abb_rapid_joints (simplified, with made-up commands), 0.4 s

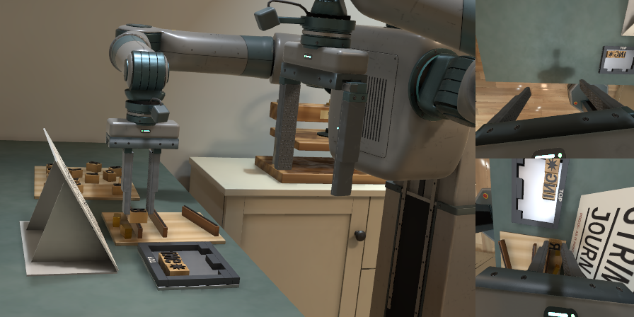R joints 90 24 -93 102 -90 88 -2, 579 -62 78, -1 -1 -100, 99 -17 0, 33. L joints 111 66 -91 106 -76 105 -138, 528 423 261, 0 0 -100, 0 -100 0, 128. Torso joints 680. Base. Camera 1073 1214 467, -47 -86 -20, -88 46 9
T_ROB_R: MoveAbsJ [90.5,23.9,-93.2,102.2,-90.2,87.5,-2.2], v10, fine, tool0;
T_ROB_R: g_MoveTo 33.2;
T_ROB_L: MoveAbsJ [111.0,65.8,-91.0,106.4,-76.4,104.6,-137.6], v10, fine, tool0;
T_ROB_L: g_MoveTo 128.0;
Set_torso [680.0];
Set_base [0.0,0.0,0.0];

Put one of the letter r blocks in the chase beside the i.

T_ROB_R: MoveAbsJ [89.4,11.5,-93.2,96.5,-91.0,87.1,4.9], v300, fine, tool0;
T_ROB_R: g_MoveTo 27.0;
T_ROB_L: MoveAbsJ [111.0,65.7,-90.9,106.5,-76.4,104.6,-137.4], v10, fine, tool0;
Set_base [0.0,-0.1,0.0];
